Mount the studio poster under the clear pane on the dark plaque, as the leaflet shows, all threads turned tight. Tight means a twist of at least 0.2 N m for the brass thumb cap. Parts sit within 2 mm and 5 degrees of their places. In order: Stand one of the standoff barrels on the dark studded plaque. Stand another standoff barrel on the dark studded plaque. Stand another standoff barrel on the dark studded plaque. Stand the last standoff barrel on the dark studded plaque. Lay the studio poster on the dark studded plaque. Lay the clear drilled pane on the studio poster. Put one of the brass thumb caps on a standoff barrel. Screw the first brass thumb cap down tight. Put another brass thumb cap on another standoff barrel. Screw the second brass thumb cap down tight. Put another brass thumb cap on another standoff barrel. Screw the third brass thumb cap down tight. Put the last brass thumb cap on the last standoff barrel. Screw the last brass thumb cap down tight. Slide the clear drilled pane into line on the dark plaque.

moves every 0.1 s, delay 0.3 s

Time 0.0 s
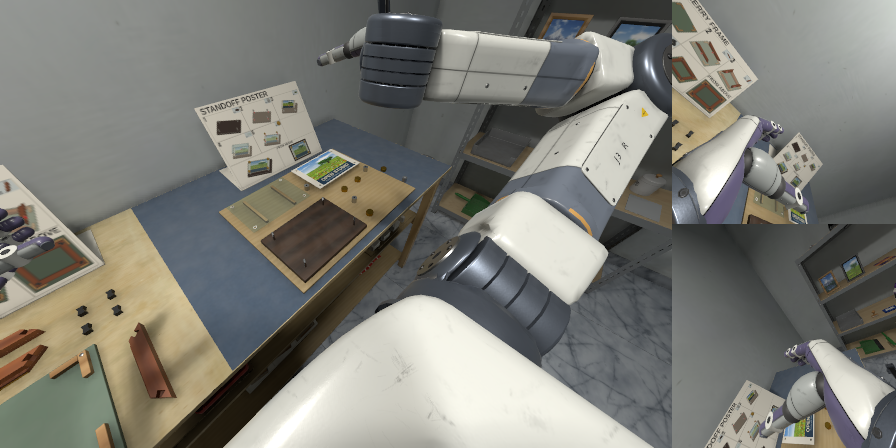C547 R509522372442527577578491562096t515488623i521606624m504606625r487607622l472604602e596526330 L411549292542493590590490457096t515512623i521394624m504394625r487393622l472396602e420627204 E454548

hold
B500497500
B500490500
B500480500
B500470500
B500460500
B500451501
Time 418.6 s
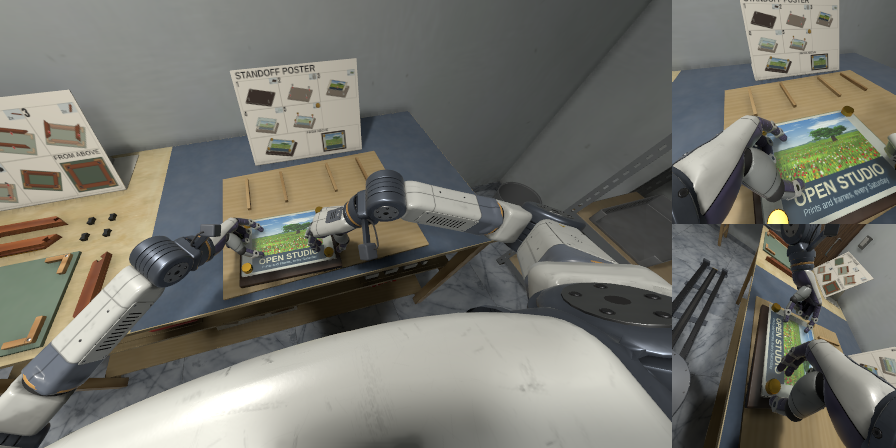C556 R496627317500600501401500516038t514521625i524573626m506573625r490540566l479540559e600596309 L449633324558581510523496403038t517491624i521412626m505464572r491466563l480465559e381608227 E485556

Lt502500500i499499499
R499502501500497500500 Lt505501500i501500499
R499504501500492500500 Lt506501500i502500501
R500505501500486500500 Lt503501500i503501502
R500506500500480500500 Lt495499500i502505502
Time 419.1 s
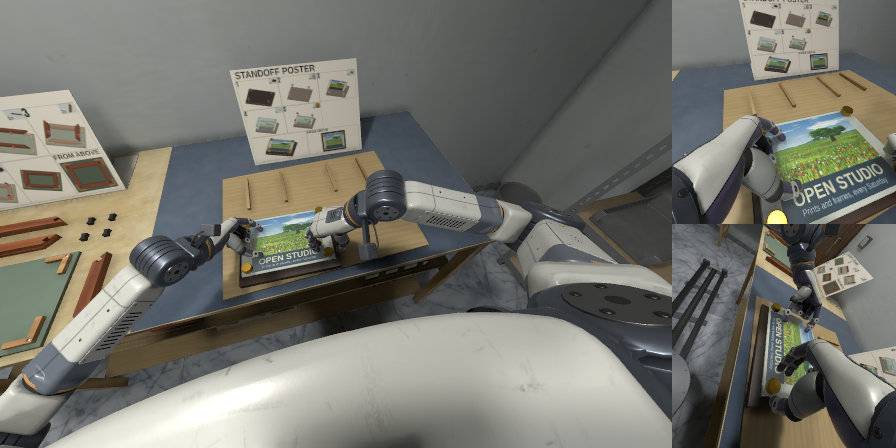C556 R496627317500600501401500516038t514521625i524573626m506573625r490540566l479540559e600596309 L449633324558581510522496403038t515491624i519411624m505464572r491466563l480465559e381608227 E485556

R500507501499480500500 Lt492499500i500506502
R499505501499487500500 Lt492499499i497505501
Lt495499500i494503501
Lt497499500i493501499
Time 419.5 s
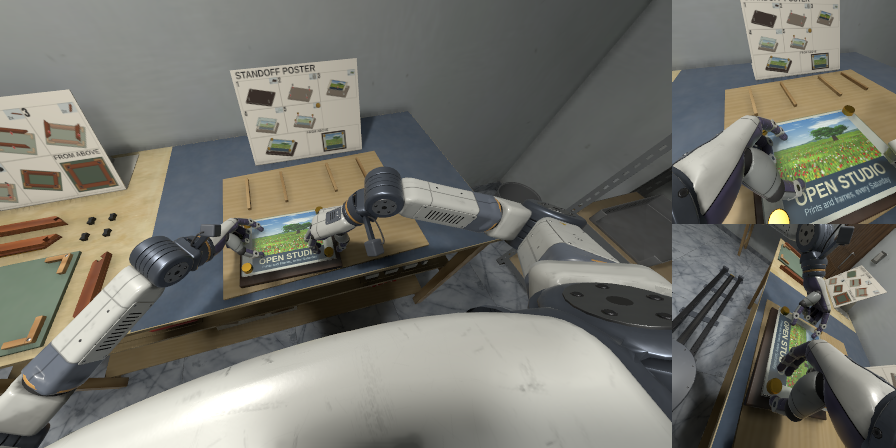C556 R496628317500600501400500499038t514521625i524573626m506573625r490540566l479540559e600594310 L449633324558581510523496403039t519491624i524412626m505464572r491466563l480465559e381608227 E485556

R500500500 Lt501500500i492499498
Lt504500500i492495497
L499501501500500500500t507501500i494494497
Lt499500500i497494497
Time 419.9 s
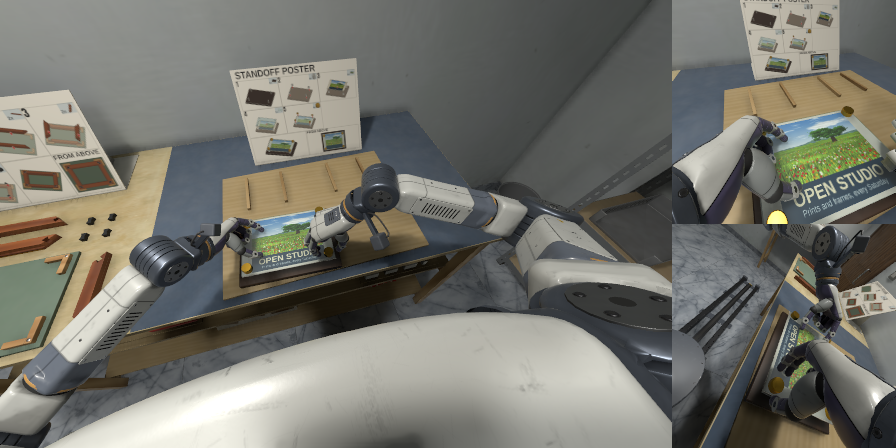C556 R496630317500600500401500488038t514521625i524573626m506573625r490540566l479540559e599594311 L449632324558581510523496403037t515491624i521414627m505464572r491466563l480465559e381608227 E485556

Lt494499500i502496499
Lt492499500i508500502
Li507506503
R500501500500498500500 L500500500500500500500t499500500i505505503
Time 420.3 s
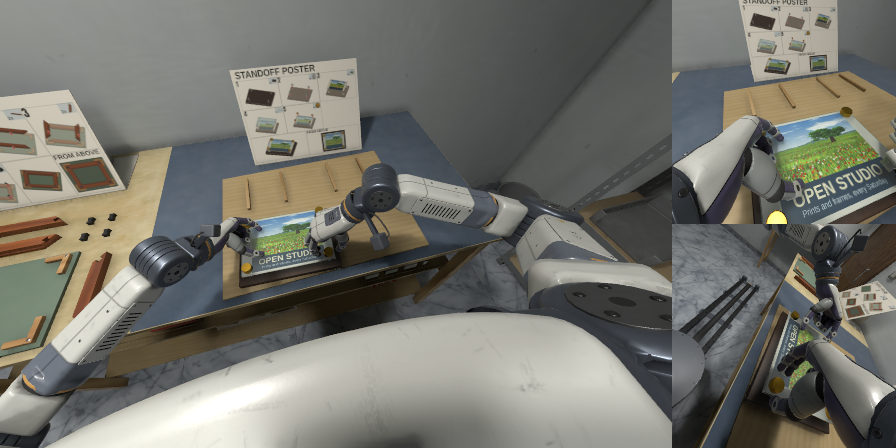C556 R496630317500600500401500488038t514521625i524573626m506573625r490540566l479540559e599594311 L449632324558581511522497403040t519491624i515409623m505464572r491466563l480465559e381608227 E485556

R499503500500494500500 L500499499503500501500t503500500i500503501
R499504500500492500500 L500499499506500502500t507501500i498500500
R500505500500493500500 L500499499507500502500t511501500
R501505500500495500500 L500500499505500501500t499500500
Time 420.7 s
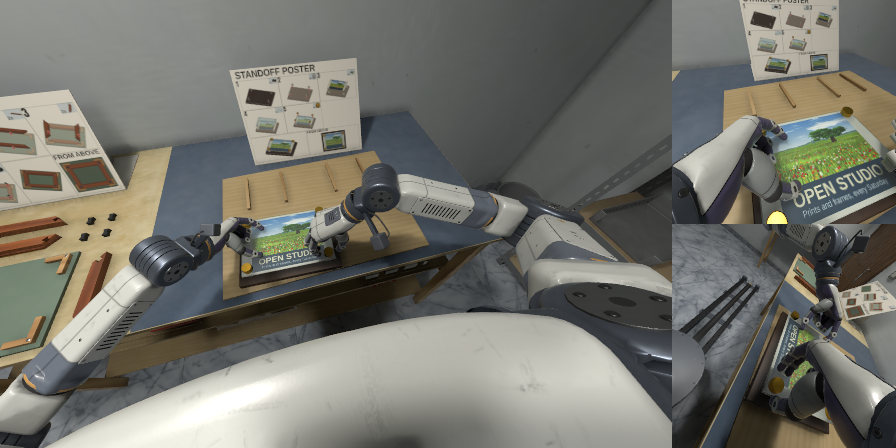C556 R496630317500600500401500487038t514521625i524573626m506573625r490540566l479540559e599594311 L449632324558581510522496403038t514491624i523412626m505464572r491466563l480465559e381608227 E485556

R500504500 L500501500t493499500
L500502500t489499500
R500501500 L500502501
R500501500 L499503500
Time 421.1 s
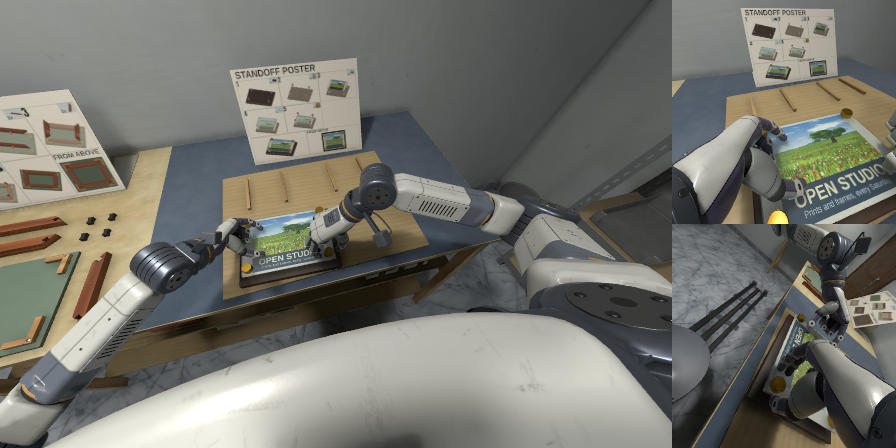C556 R496631317500600500402500478038t514521625i524573626m506573625r490540566l479540559e599594311 L449632324557581516522504403039t523492624i521412626m505464572r491466563l480465559e381609224 E485556

hold
L499504500t495499500
Lt496499500
Ri500501500 Lt497499500
Lt497500500
Lt498500500
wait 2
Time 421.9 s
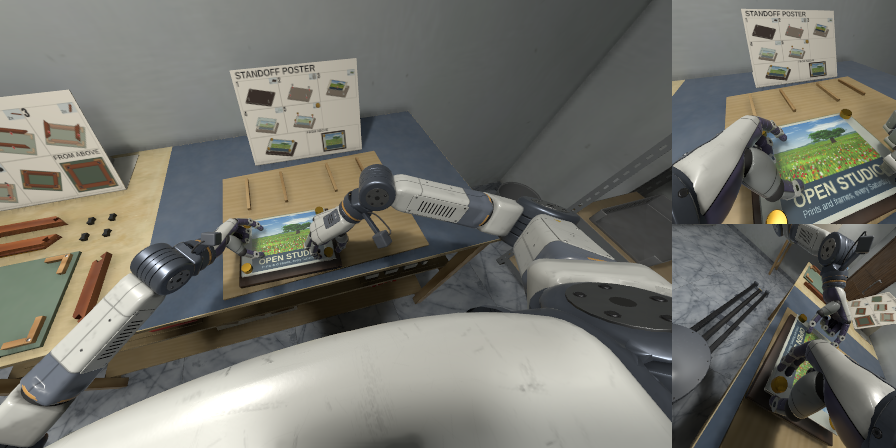C556 R496632317500600500403500477038t514521625i524573626m506573625r490540566l479540559e598594311 L449632324557580516522504403038t518491624i521412626m505464572r491466563l480465559e381609224 E485556

hold
R500501501 Lt496499500
hold
Lt495499500
hold
R500501501 Lt494499500
Rt501504500i500497500m500496500
R500500501t501513500i500488500m500488500
R501500501m500488500
Rt500511500i500487500m500488500 Lt494499499
R500500500t500508497i499497498m500498498r500500499
Rt502523491i498490496m499491495r500500498l500500498
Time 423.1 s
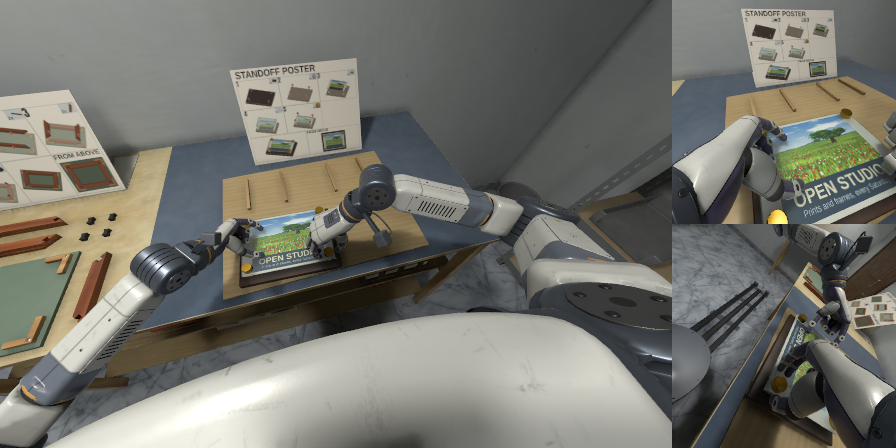C556 R496632317500600500403500477031t515524625i524571626m506569626r490540566l479540559e598594311 L449632324557581516522504403038t518491625i521412626m505464572r491466563l480465559e381609224 E485556

Rt505536482i497484492m499485490r500500497
R500500500500505500500t505537482i497482493m499483491r500500497l501500497
R499499500500511500500t506538481i497479492m500481491r500500497 Lt495499500
R499499500500515500500r500500497l501501498 Lt496499500
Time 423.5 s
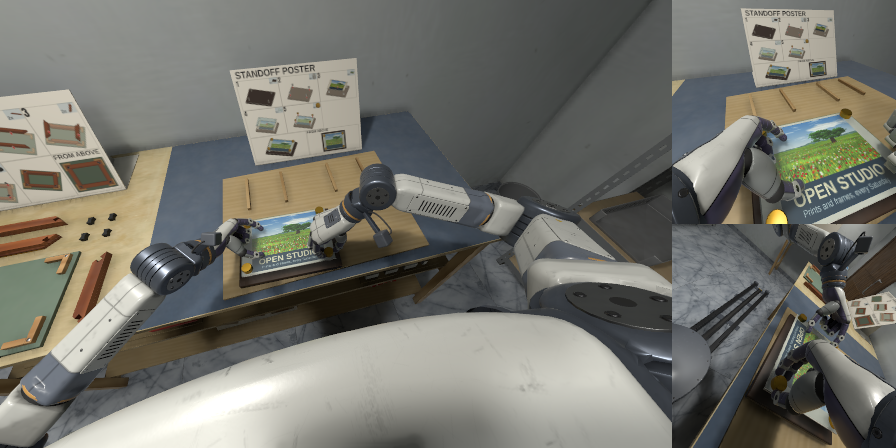C556 R496632317500600500403500477019t515530624i524564625m506564625r490540565l478540559e599594311 L449632324557580516522504403038t518491624i521412626m505464572r491466563l480465559e381609224 E485556

R499499500500516500500r500500497l500500498
R499499499500516500500r500500497l500500498 Lt496499500
R499499499500516500500 Lt497499500
R499499500500512500500t511538481i495482493r500501497l500501498
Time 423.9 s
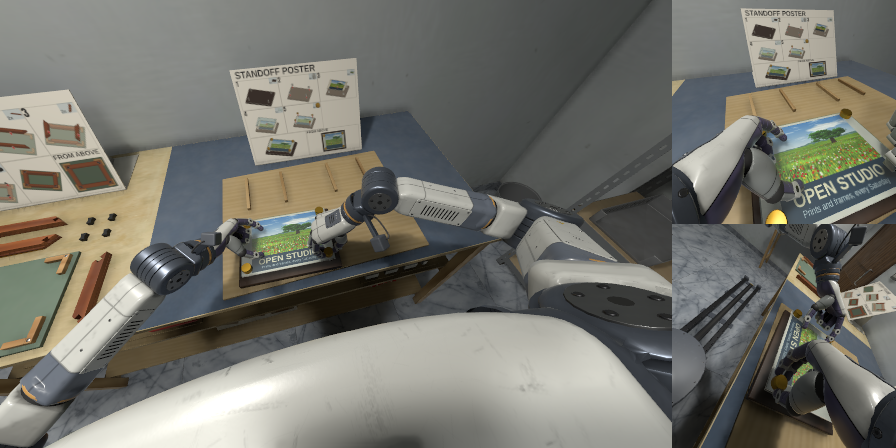C556 R496632318500600500401500489016t513532624i525563625m508563625r490540562l479540556e600595310 L449632324557581516522504403039t518492624i521412626m505464572r491466563l480465559e381609224 E485556

Lt498499500
hold
Rt515537481r499501499l500501498
Lt499500500
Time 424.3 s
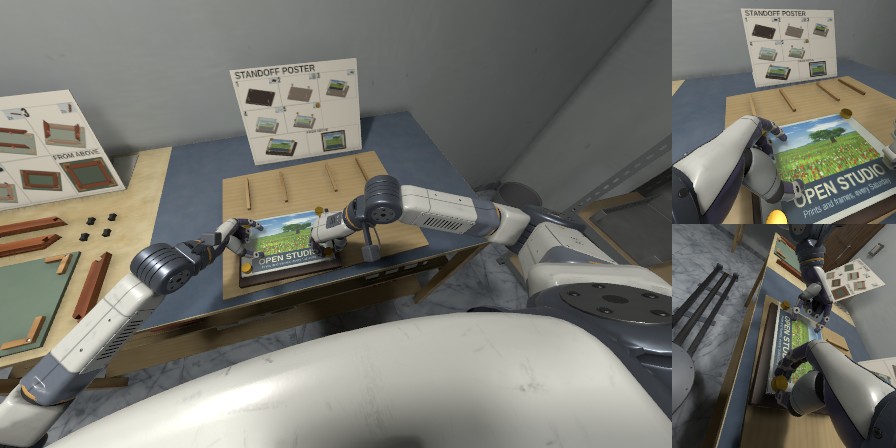C556 R496632317499600500400499509015t509532624i525561625m509563625r490540559l479540554e601597308 L449632324557581516522504403039t518492624i521412626m505464572r491466563l480465559e381609224 E485556

hold
Rt516537481i497483493r500502499
R500499501500501500500
R500499501500505500500t514538480m496480490
R499499501500508499500
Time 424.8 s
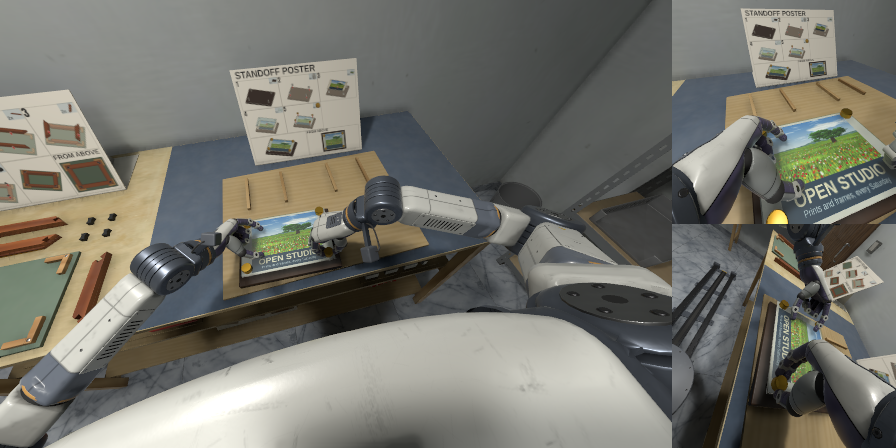C556 R496632317500600500401500510016t512531624i524562625m509563625r490541557l478542551e601597308 L449632324557581516522504403039t519492624i521412626m505464572r491466563l480465559e381609224 E485556

R499499501500509499500
R499499501500508500500t512538480i496482492m500482491 Lt498499501
Lt497499501
hold
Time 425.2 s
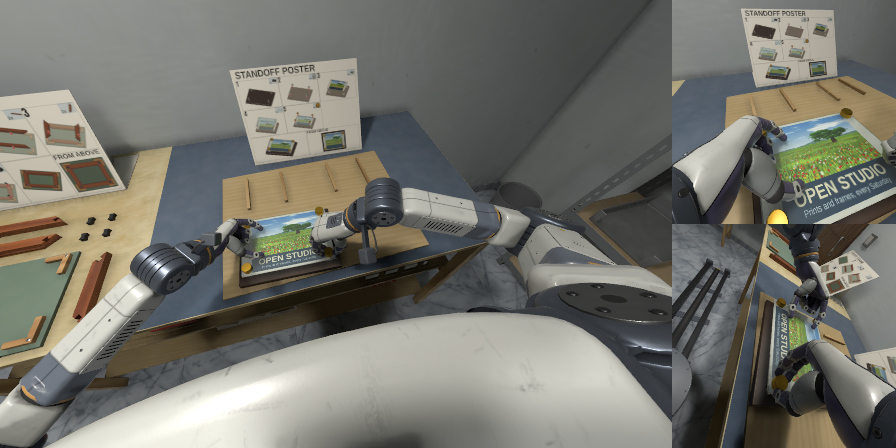C556 R496632317500600500401500516015t514532624i525562625m504562624r490543556l478542551e601597307 L449632324557581516522504403039t519492624i521412626m505464572r491466563l480465559e381609224 E485556

hold
Rt513539479i495481492
Lt496500500
hold
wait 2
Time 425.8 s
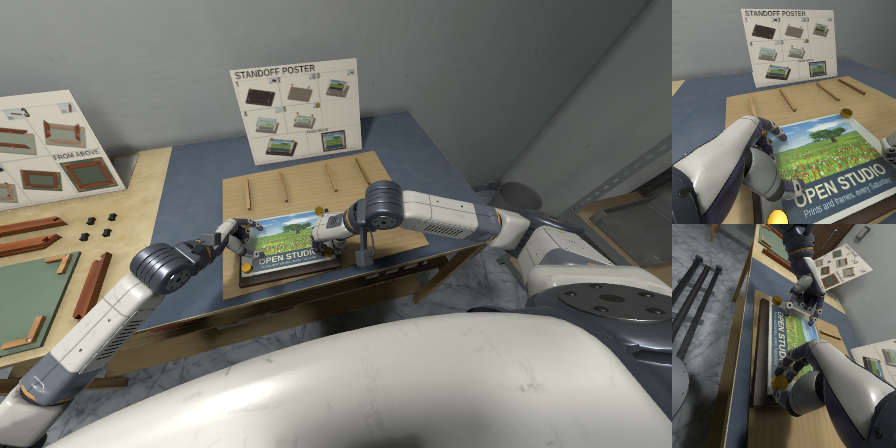C556 R496632317500600500402500521015t513532624i525562625m504561624r490543556l478542551e601598306 L449632324557581516522504403038t519491625i521412626m505464572r491466563l480465559e381609224 E485556

R499499501500494499500t507521493i499490497m501491497 Lt496499500
R499499501500488499500t500501500i500499500m500499500
R499499501500484500500t500498500i500502500m500502500 Lt495499500
R499499501500484500500t500496500i499504500m499504500
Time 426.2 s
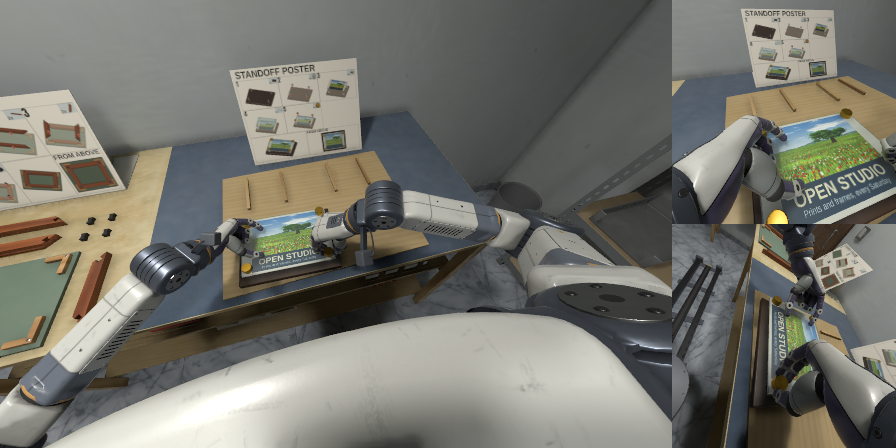C556 R496632317500600500402500520015t513532624i523563625m504561624r490543556l478542551e601598306 L449632324557581516522504403038t519491624i521412626m505464572r491466563l480465559e381609224 E485556

R500497500500489500500t501490499i500511500m500512500r500499502l500499501
R500496500t501489500i500512500m501511501r500497503l501497503
R500494500t501492500i500506500m502507500r500498506l501498505
R500492500t501498500m502502500r500499504l500499503
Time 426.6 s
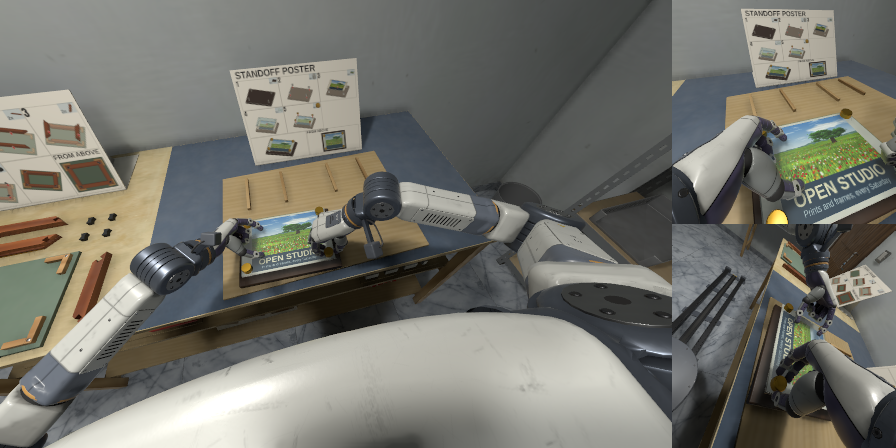C556 R496632318500600500400500500023t514527624i523566625m503564625r490543556l478542551e600596309 L449632324557581516522504403038t519491625i521412626m505464572r491466563l480465559e381609224 E485556

R500491500i500498500m502500500r500500503l500500502 Lt494499499
R500491501t500502500r500500502l500500502
R500493501r500500502
Rr500500502
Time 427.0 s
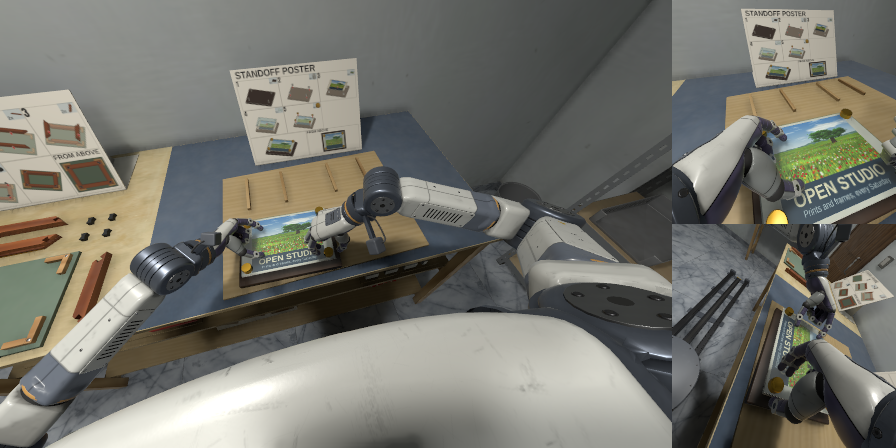C556 R496629317500600500400500498040t515519624i523574625m505573625r490541561l478539555e600595310 L449632324557581516522504403038t519491625i521412626m505464572r491466563l480465559e381609224 E485556

R500499500r500500502l501500502 Lt495499500
Rr500500502
Rr500500502 Lt496499500
Rl500500501
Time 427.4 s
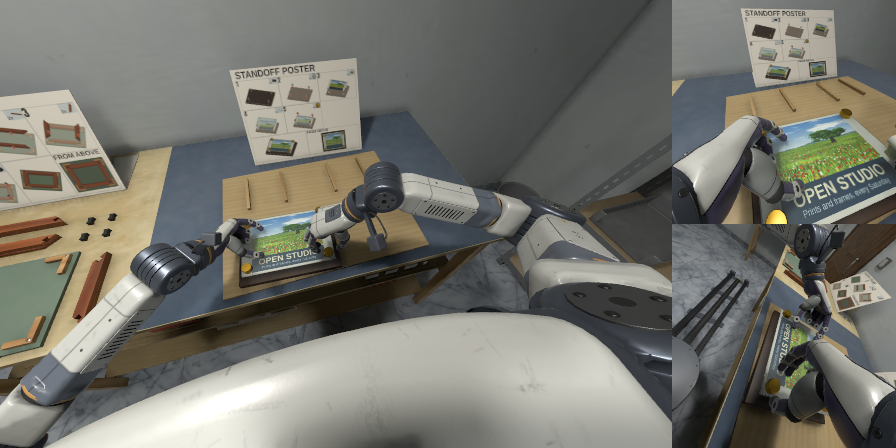C556 R496626317500600500400500498038t515520624i523573625m506573625r490540564l479539558e600594311 L449632324557581516522504403038t518491624i521412626m505464572r491466563l480465559e381609224 E485556

Rl500500501
Lt497499500
hold
R498499506500503500500
R496497515500510500500
R494495525500519500500 Lt498500500
R492494531500527500500
R492494534500533500500
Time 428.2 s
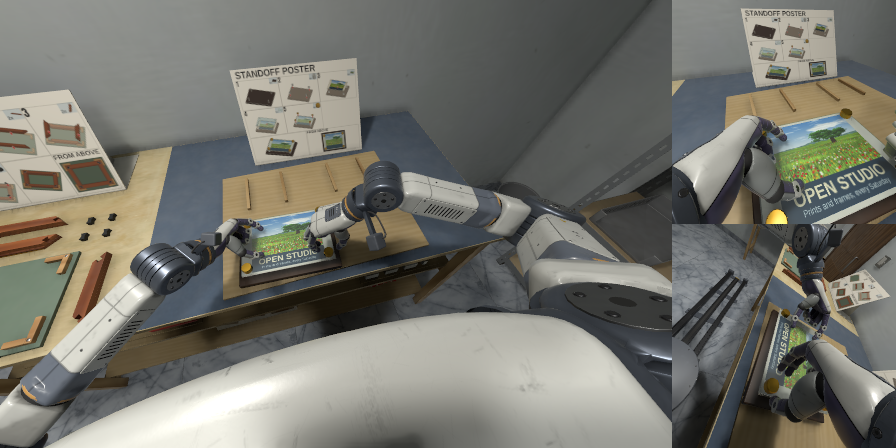C556 R496626319500600500400500501038t515520624i523573625m506573625r490540566l479539559e600594311 L449632324557581516522504403038t519491624i521412626m505464572r491466563l480465559e381609224 E485556

R492496534500536500500
R492499534501537500500
R491501536501538500500
R491506537501533500500
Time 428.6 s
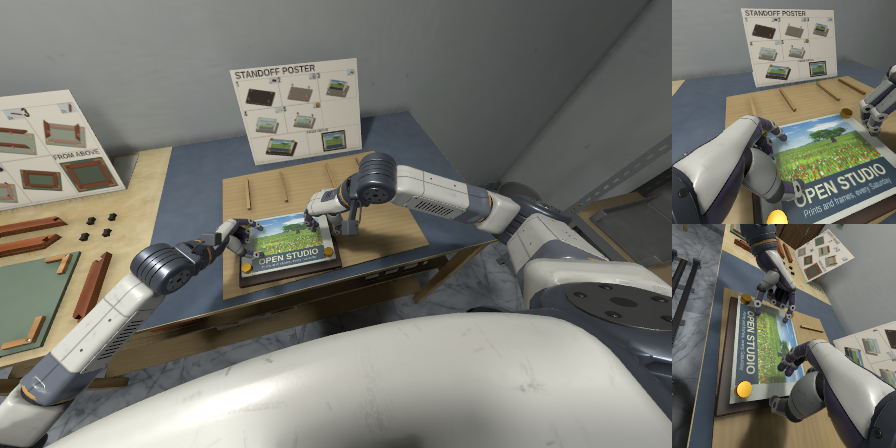C556 R493624331500600500407500538038t515520624i523573625m506573625r490540566l479539559e596595313 L449632324557581516522504403039t519492624i521412626m505464572r491466563l480465559e381609224 E485556

R491512537500525500500
R493517530500515499500
R496518517501507499500e492504501 Lt497499500
R498515506 Lt496499500
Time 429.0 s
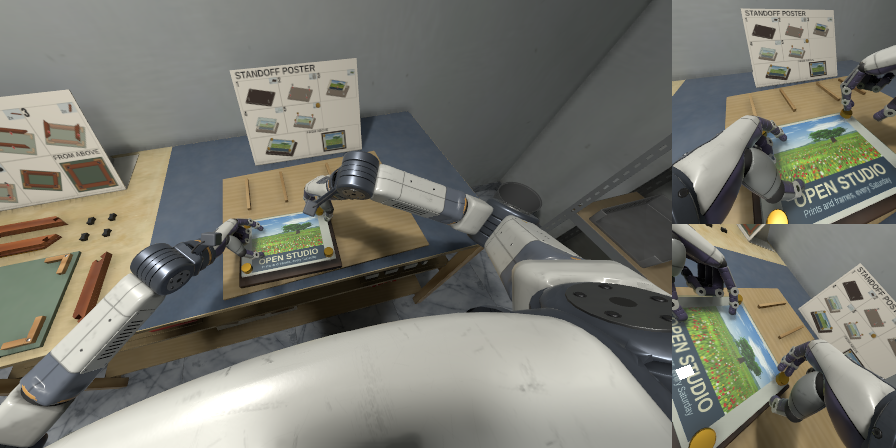C556 R490625345500600500435500576038t515520624i523573625m506573625r490540566l479539559e586600315 L449632324557581516522504403039t519492624i521412626m505464572r491466563l480465559e381609224 E485556

R500510501
R500505500500500500500
R500502500
hold
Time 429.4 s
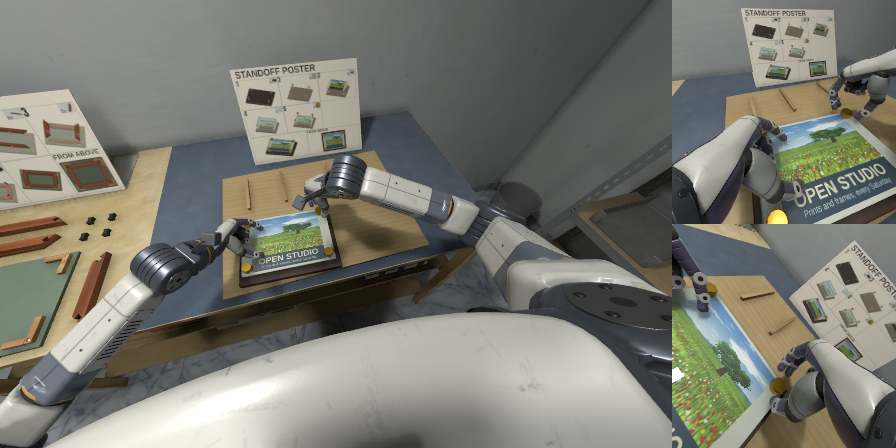C556 R488631351500600500443500582038t515520624i523573625m506573625r490540566l479539559e582602315 L449632324557581516522504403039t519492624i521412626m505464572r491466563l480465559e381609224 E485556

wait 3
Rt500511500i500489500m500488500
hold
R501500500t500511500i500488500m500488500
Rt500498500i500495500
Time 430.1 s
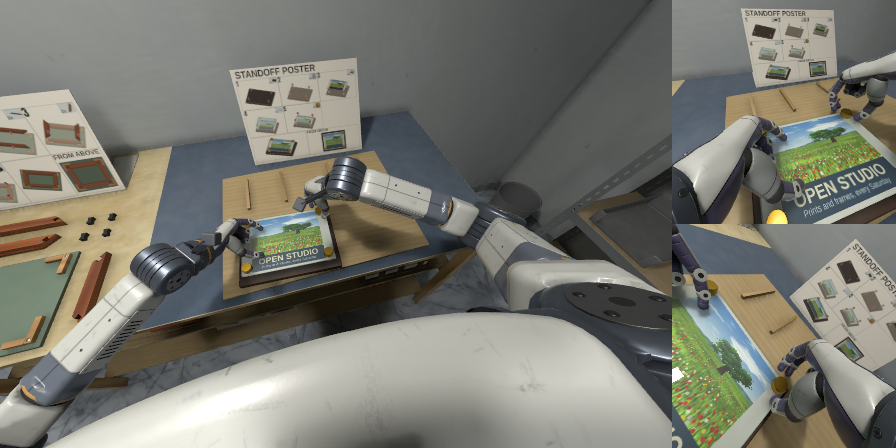C556 R488632351500600500443500582038t515521624i523573625m506573625r490540566l479539559e582603315 L449632324557581516522504403039t519491624i521412626m505464572r491466563l480465559e381609224 E485556

Rt500501499i500499500m500498499 Lt497500500
Rt502516495i499493497m499492496r500500499l500500499
R500501500t504533487i498486494m499485492r500500497l500500497
Rt505541481i497481492m499480490l501500497
Rr500500497
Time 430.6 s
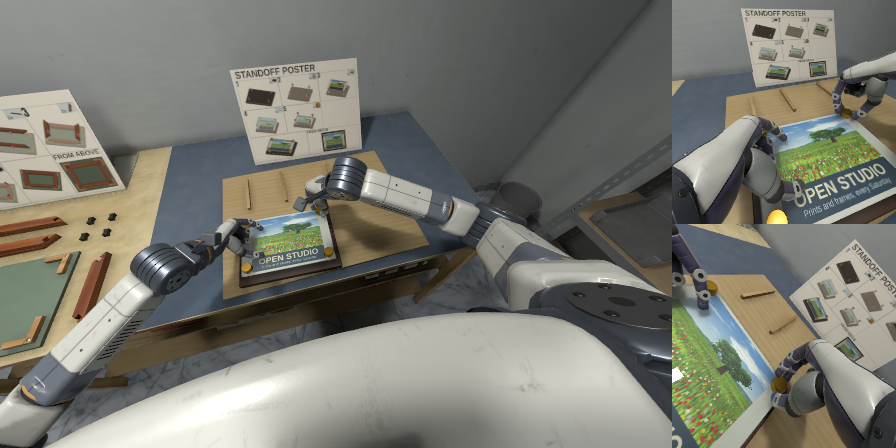C556 R488632351500600500443500582021t515526625i524563626m506563626r490540566l479539559e582603315 L449632324557581516522504403039t519492624i521412626m505464572r491466563l480465559e381609224 E485556

Ri496481492m499480490r500500497l501501498
Rl501500498
Rr500500497l500500498
R500500500500504500500t503533486i498485494m497483492r500500497l500500498
